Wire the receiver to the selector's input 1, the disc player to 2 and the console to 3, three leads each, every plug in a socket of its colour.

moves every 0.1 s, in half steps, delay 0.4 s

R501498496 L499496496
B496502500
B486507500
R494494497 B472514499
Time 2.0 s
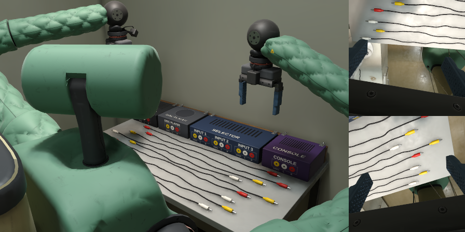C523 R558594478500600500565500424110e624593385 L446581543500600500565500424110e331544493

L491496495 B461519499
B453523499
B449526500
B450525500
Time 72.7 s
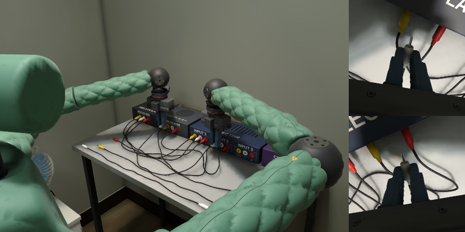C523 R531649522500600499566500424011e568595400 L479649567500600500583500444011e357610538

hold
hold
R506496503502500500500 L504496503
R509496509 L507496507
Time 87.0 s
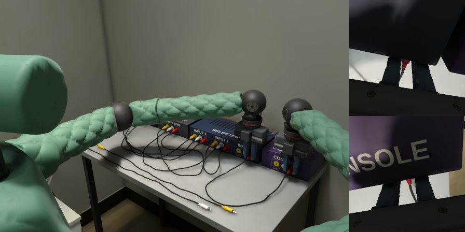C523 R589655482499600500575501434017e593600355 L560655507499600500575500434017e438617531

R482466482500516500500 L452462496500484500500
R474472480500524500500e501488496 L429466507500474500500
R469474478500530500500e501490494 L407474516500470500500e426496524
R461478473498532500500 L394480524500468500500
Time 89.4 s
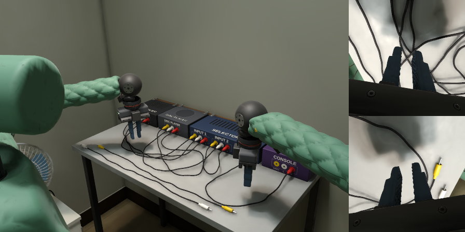C523 R546644452500600501467501406017e598593337 L450644538500600500590500544017e328606528

R467518477500530500500e499508508 L407516530500470500500
R476518483500524500500e499506508 L429518521500476500500e454486464
R487518490500518500500 L450520514500482500500
R495516495 L471518508502490500500
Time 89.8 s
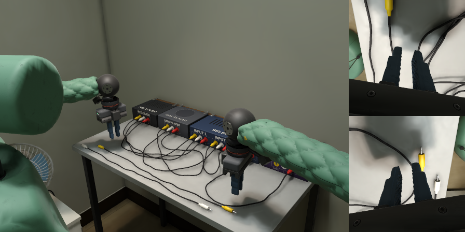C523 R537647446500600501445501417017e598594336 L428647545500600500577500564017e308600516

R498504498500504500500
hold
L501496496500500500500
R499498496
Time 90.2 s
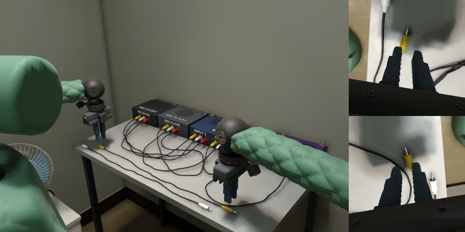C523 R533651444500600500431501427017e598595336 L414651550501600499565500576017e296596506

L500496498
hold
R501498496 L503494496
hold
hold
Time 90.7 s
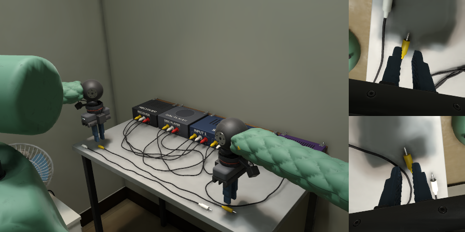C523 R532652444500600500431501428017e598595336 L413652550500600500565500576017e295595505

hold
R494518497500494500500 L501518492
R488538498500488502500 L502536488500502502500
R490542499 L501540490
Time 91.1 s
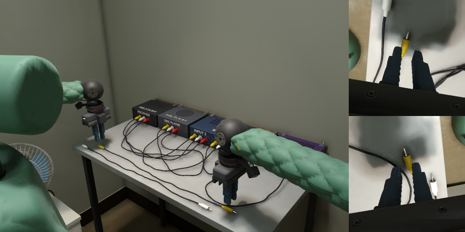C523 R532652443500600500431501428017e598595335 L414652550500600500565500576017e295595506

R498532500500496500500 L501532496
R500518498 L498518498
hold
hold
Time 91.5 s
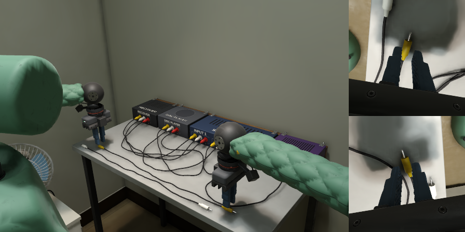C523 R531656443500600500434500425017e598598336 L414656549500600500565500576017e295595506

hold
hold
hold
hold
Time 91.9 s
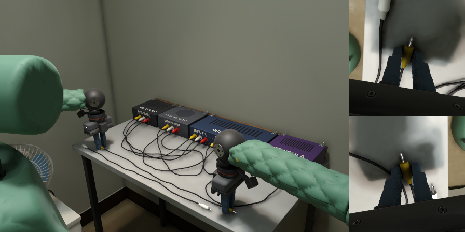C523 R531661444500600500435500424017e598601337 L414661549499600500565501576017e295595506

R500496498 L498496498
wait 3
R500498498500500500483 L501496496500500500483
hold
L498496498
hold
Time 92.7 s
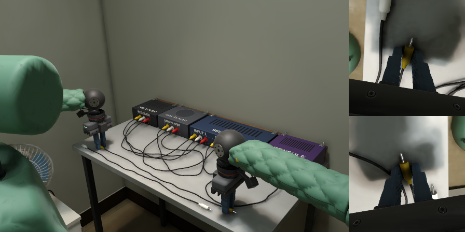C523 R531661444500600500435500424017e598601337 L414661549500600500565501576017e295595506

hold
hold
hold
hold
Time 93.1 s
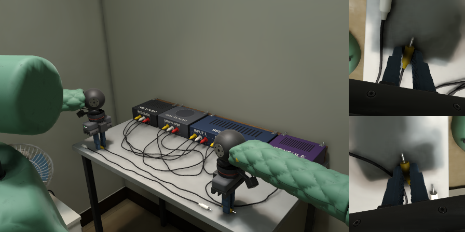C523 R531661444500600500435500424011e598601337 L414661549500600499565501576017e295595506

R498490498 L500490498
R498478498 L500478498
R509466507500494500500 L511466506500506500500
R527458526500484500500 L534458521500516500500
R544454546500476500500e495474526 L558454532500526500500
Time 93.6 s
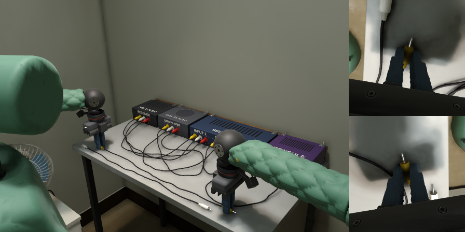C523 R531661444500600500435500424011e598601337 L414661549499600499565501576011e295595506

R555452558500472500500 L580452535500530500500
R558454562502468500500 L593452529502532500500
R557458560502468500500 L601458517502534500500e600528568
R552466551502468500500 L604464504502534498500e603520562
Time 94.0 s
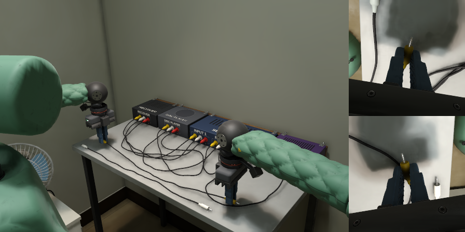C523 R535654447500600500442500419011e598598338 L418654552500600499571501570011e298596508

R547470545502468498500 L606470492500532498500e605522556
R541478540500468498500 L607476484500532500500
R539480538500468498500 L606482476500532500500
R534486533500468500500 L603486469502532500500
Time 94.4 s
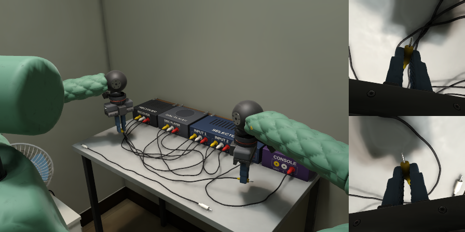C523 R547645461499600499462499408011e596593344 L438645558499600499586501551011e315603521

R531488528502468500500 L606486462502534498500
R529492524502468500500 L605490457500532498500e609516531
R525492522502468498500 L601492453500532500500e607512526
R522494519500470498500 L597494452500532500500e604510522
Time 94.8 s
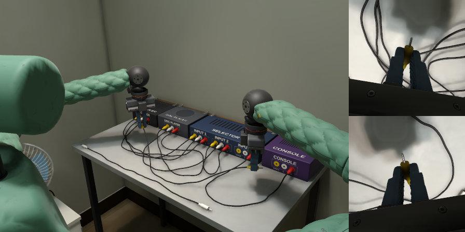C523 R556641470500600499485499401011e595591349 L461641554499600499596501529011e336607532

R520498517500470500500 L596496448500532498500
R518498515500468500500 L596498446500532498500
R519498513500468500500 L594500444500532500500
R517502510500468500500 L594502442500532500500
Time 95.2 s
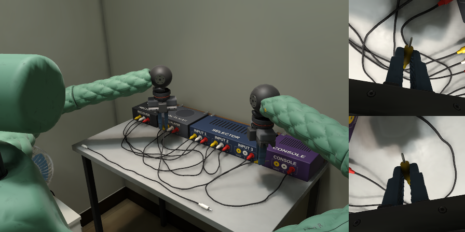C523 R562640476500600500509500400011e594591353 L484640545499600500600501505011e358610538

R515504510502468500500 L595504440500534500500
R513508510502468498500 L595506440500534498500e605508496
R513510510500468498500 L593508440500532498500
R515514510500468500500 L591512439500532500500
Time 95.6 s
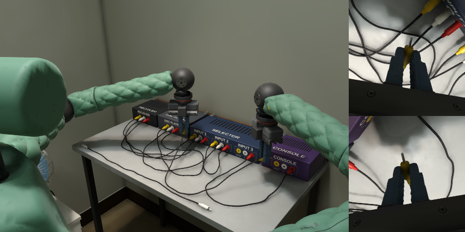C523 R566640479500600499532499405011e593592355 L504641534499600500598501481011e379612541

R515520508500468500500 L591520441500532500500
R515526510500470500500 L585526449502532498500
R517534512500468500500 L578534458502534498500
R516538514502474500500 L558538475500526498500
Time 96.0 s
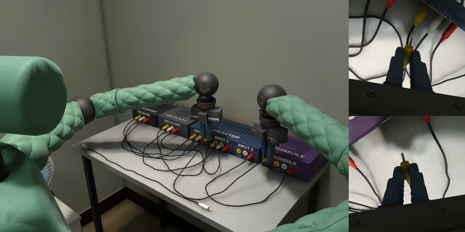C523 R569643482500600500554500416011e592593357 L525643522499600500590500457011e400613540

R514538514502484498500 L538538491500516498500
R509526509 L518526500e525510491
L506510501500502500500
R500498498500500500500
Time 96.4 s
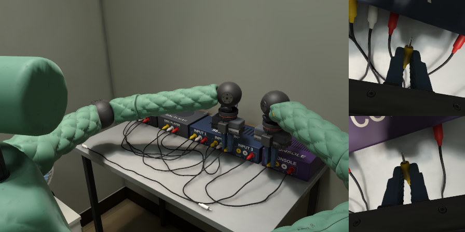C523 R573650485500600499572500431011e592597360 L542650512499600500578501437011e419616537

hold
hold
hold
hold
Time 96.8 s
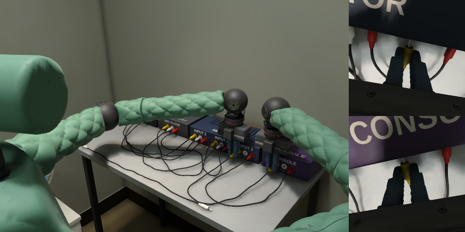C523 R575655487501600500575500434011e591599361 L546655512500600500575500433011e423618535

hold
hold
hold
hold
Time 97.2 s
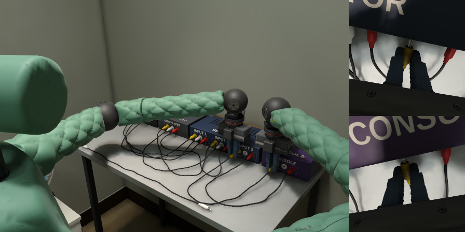C523 R575655487500600500575499434011e591599361 L546655512500600500575500433011e423618535

hold
R502498502500500502500 L504496503
R507498509 L509496507
R511498511 L515496512500500498500
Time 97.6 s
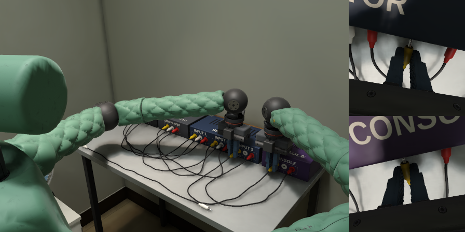C523 R575655487500600500575499434011e591599361 L546655512500600500575500433011e423618535

R514496514 L516496514
R518496517 L516496516
R521500521 L518496518
R514500514 L514496514
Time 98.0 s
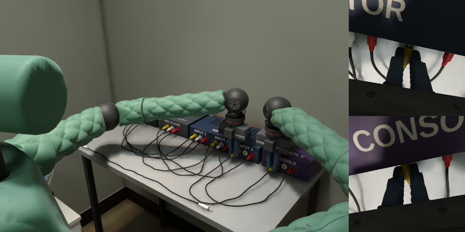C523 R576655488499600499575500434011e591600362 L547655514500600500575500433011e424618535

hold
R504500503 L504498501
R500500498 L500498498
R498500498
